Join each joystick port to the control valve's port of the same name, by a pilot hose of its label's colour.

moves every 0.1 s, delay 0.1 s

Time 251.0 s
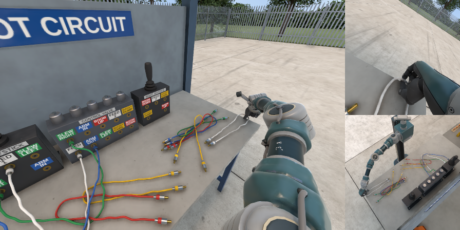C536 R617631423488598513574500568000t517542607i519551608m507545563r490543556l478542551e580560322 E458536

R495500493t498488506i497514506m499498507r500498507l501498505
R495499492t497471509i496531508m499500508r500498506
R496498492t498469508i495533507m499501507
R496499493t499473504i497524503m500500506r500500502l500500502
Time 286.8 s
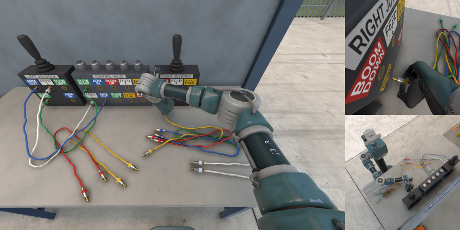C547 R486622378472585545592537488001t516536604i518558609m506546561r489544554l478543550e544565316 E500547

R499499500r500500501l500499501
R498499502
R498499503500499500500
R498499502
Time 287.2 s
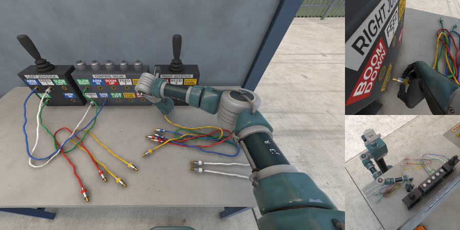C547 R486622379472585545592537488002t516535604i520558609m506546562r490544555l477542550e543565316 E500547

R499499502
R499499503
R499499504
R498499503
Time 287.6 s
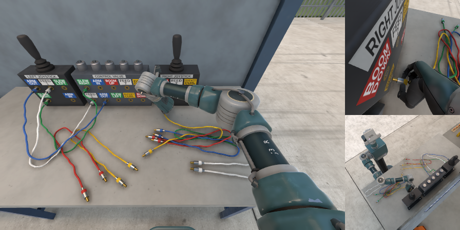C547 R486622380471585544592537489002t516535604i520558609m506546562r490544555l477542550e543564316 E500547

R499499502
Rt503516493i502482488m500499501l501500500
Rt504519490i503479485
Rt505521488i504477483
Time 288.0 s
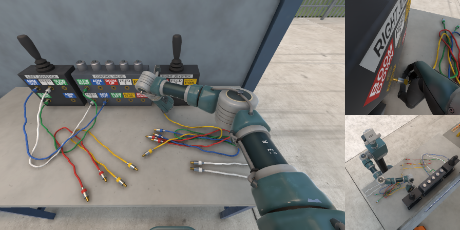C547 R486622381471585544592537489001t516536604i520559609m506546562r490544555l477542551e542564316 E500547

Rt506524485i506475480
R499499499t506526483i506473477
R499499496t506527482i507472476
R500499492t506526483
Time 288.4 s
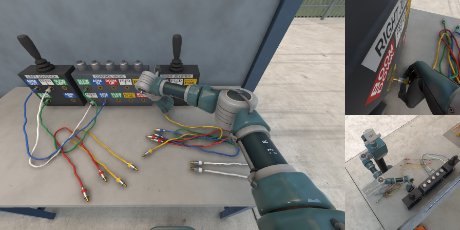C547 R486622381471585544592537489000t515537603i518559609m506545563r490544555l478542550e542564316 E500547

R500500489t506522487i506474480m500501499
R500500489t505518491i505477484m500501498r500501498l500501499
Rt504515494i504481488
Rt503512495i503484490r500500499
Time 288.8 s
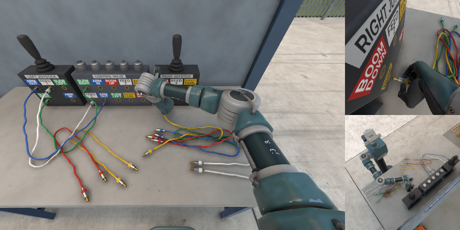C547 R486622378471585544592537489000t516537604i518559609m506546562r490544555l478542550e544564316 E500547

hold
hold
R498498501500501500500m500499501r500499501l501499501
R498498503500502500500
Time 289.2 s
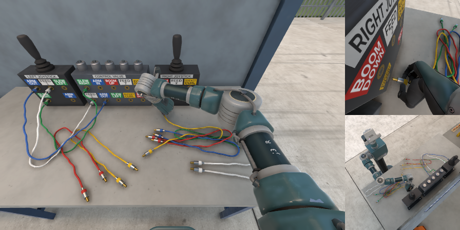C547 R486622378471585544592537489001t516536605i519559609m506546561r490544554l478543550e544564316 E500547

R499498504
R499499503
R499499503
R499499504
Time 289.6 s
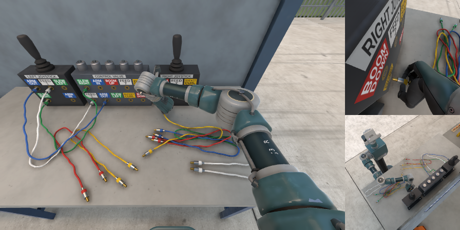C547 R486621380472585545592537487001t516536605i519559609m506545562r490543556l478542550e543564316 E500547

R499499504
R499500503
hold
R499499501t504516492i503481487m500500501
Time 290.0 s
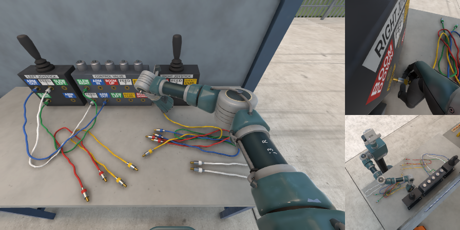C547 R486621381472585545592537487001t516536604i519559609m506545562r490543556l478542550e541564316 E500547

R499499501t505519490i504478485
Rt505521488i504476482
Rt506525484i506473478
R500499497t506527482i507472476
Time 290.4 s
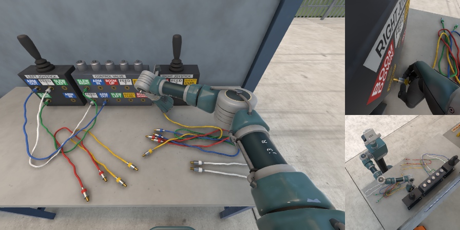C547 R485621382472585545592537487000t515536604i518558609m506545563r490543556l478542550e541564316 E500547

R500499493
R499499489t506524484i506472477
R499499489t506520488i506475481m500501498r499501499
R499500493t505517492i505478485r499501498l500501499
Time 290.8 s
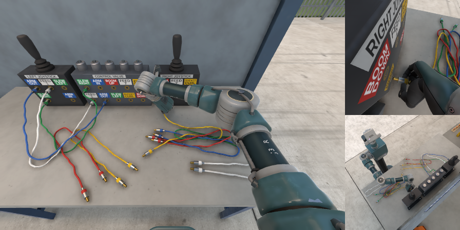C547 R486621379472585545592537488000t515538603i518559609m506545563r490543556l478542550e543564316 E500547

Rt504513495i504482489m500501498
R500500499t503512496i503484490r500500499
Rt503513495m500500501l500500501
hold
